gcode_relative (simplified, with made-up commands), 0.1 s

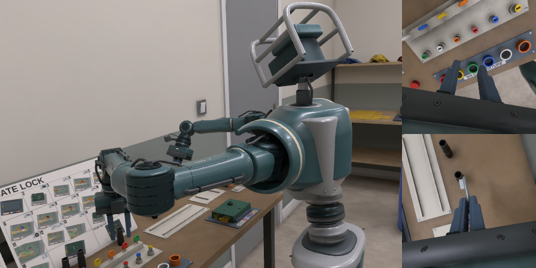R 635 -124 126, 6 50 -86, 100 -8 2, 5. L 399 388 147, 1 -1 -100, -64 -77 0, 30. Base. Camera -293 956 595, 57 -80 -21, -82 -57 -5

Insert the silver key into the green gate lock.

T1 G91 G1 X0.0 Y0.0 Z0.0 A0.0 B0.0 C0.0 S0.0
M100 (base) -3.2 12.8 0.0
